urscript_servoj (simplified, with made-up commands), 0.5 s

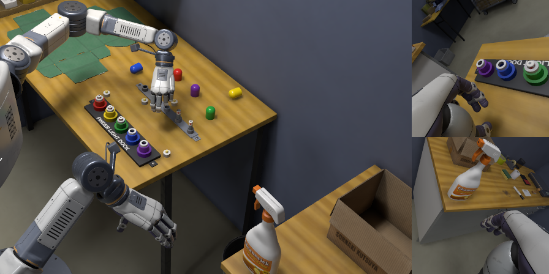R joints 81 52 -49 107 -115 99 -137, 565 -268 307, 0 0 -100, 100 0 0, 96, tips 15 -12 123, 21 106 124, 4 106 125, -13 107 122, -28 104 102. L joints 65 78 -70 86 123 -80 -84, 464 423 91, 0 -1 -100, -6 100 -1, 22, tips 14 -28 124, 24 -65 125, 7 -66 125, -10 -40 66, -22 -40 58. Torso joints 644. Base. Camera 747 -1085 1393, -5 73 -69, 99 12 5
right: servoj([1.4115, 0.9156, -0.8555, 1.8685, -2.0024, 1.7222, -2.3941])
right: rq_move(0)
right: set_thumb([0.015, -0.012, 0.123])
right: set_index([0.021, 0.106, 0.124])
right: set_middle([0.004, 0.106, 0.125])
right: set_ring([-0.013, 0.107, 0.122])
right: set_little([-0.028, 0.104, 0.102])
left: servoj([1.1431, 1.3574, -1.2273, 1.5036, 2.1435, -1.3905, -1.4609])
left: rq_move(196)
left: set_thumb([0.014, -0.028, 0.124])
left: set_index([0.024, -0.065, 0.125])
left: set_middle([0.007, -0.066, 0.125])
left: set_ring([-0.010, -0.040, 0.066])
left: set_little([-0.022, -0.040, 0.058])
set_torso([0.644])
set_base([0.000, 0.000, 0.0000])

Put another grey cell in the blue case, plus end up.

right: servoj([1.4111, 0.9169, -0.8548, 1.8699, -2.0013, 1.7222, -2.3935])
left: servoj([1.1628, 1.2012, -1.1993, 1.2105, 2.0831, -1.3740, -1.4139])
left: rq_move(195)
left: set_thumb([0.015, -0.029, 0.124])
left: set_little([-0.021, -0.039, 0.060])
set_base([0.000, 0.000, -0.0002])
